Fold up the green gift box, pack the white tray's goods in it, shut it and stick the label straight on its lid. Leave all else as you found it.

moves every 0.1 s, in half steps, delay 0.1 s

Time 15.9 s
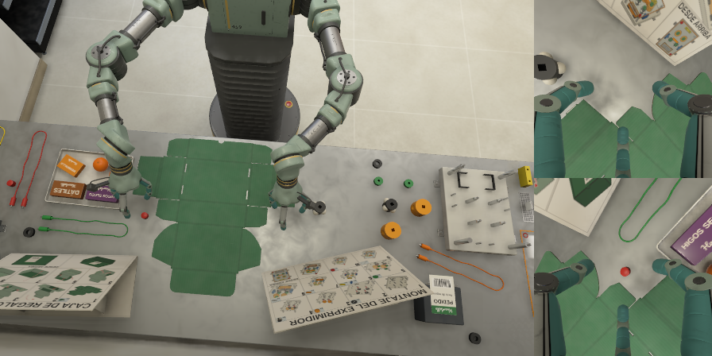C572 R395760312488589457491543590085t500450647i544525647m456525647e385709407 L520760303505590456476458412085t500551647i544475647m456475647e559705386

R501496504502496502500
hold
hold
hold
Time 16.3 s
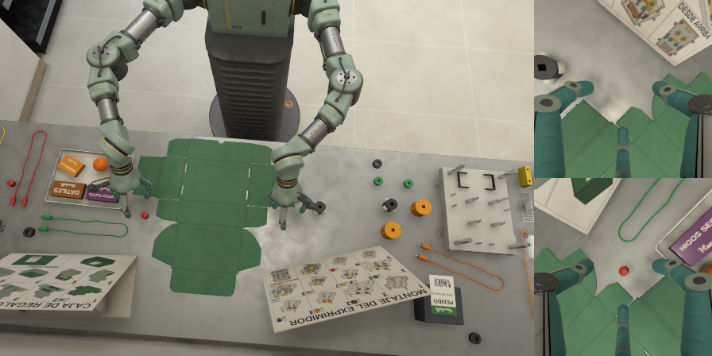C572 R395760312488590457489542590085t500450647i544525647m456525647e385709407 L520760303505590456476458412085t500551647i544475647m456475647e559705386

R497544504 L497544504
R493586505500502500500e505544495 L494586501
R493604505 L492604500
R496582501 L494584499
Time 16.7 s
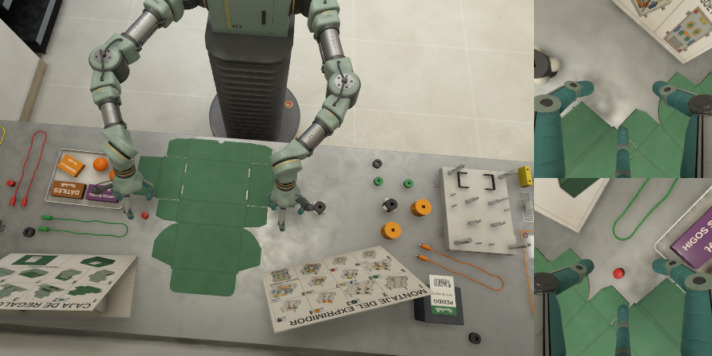C572 R393772312488590458490541590085t500450647i544525647m456525647e385714407 L519772302506590456476459412085t500551647i544475647m456475647e558712385

R499560504 L497562504
R501542504 L501544506
R503524507 L503524505
L503514505
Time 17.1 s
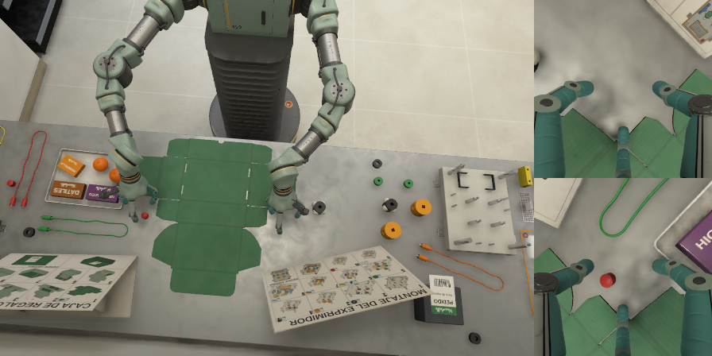C572 R393780312488590457490542590084t500450647i544525647m458523646e385719406 L518780303505590456476458412083t500551647i544475647m458478646e557718385

Lm498496501
Rm497505501 Lm497494501
Rm496506501 Lm497493502
Rm496506501 Lm496493502
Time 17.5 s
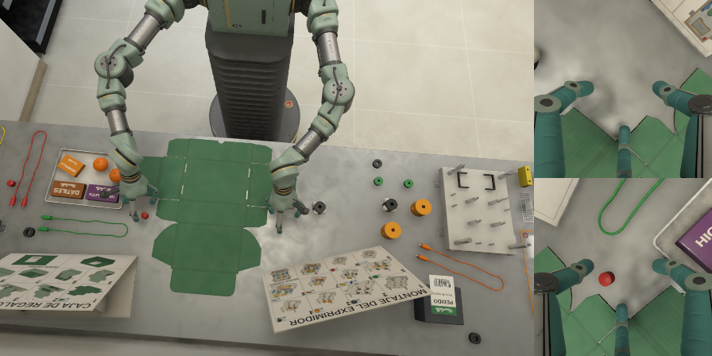C572 R393781312489590457490542590083t500450647i544525647m458522646e386719406 L518781303504590456476458412083t500551647i544475647m458478646e557718385

R500500500m495507501 L502502500m496492502
R502494502 L502494502m495491502
R509492508m495508501 L496494507
R515494515m495507501 L491496517m494491501
R520496522m494507501 L491498523
